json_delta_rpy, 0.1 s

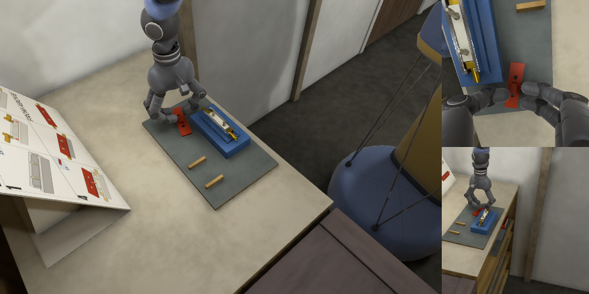R 882 -247 837, 0 0 -100, 100 5 0, 18, tips 0 -21 159, 15 19 160, -15 20 161. Base. Camera 998 319 1422, -23 -57 -79, -91 41 -2

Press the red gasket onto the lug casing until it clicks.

{}
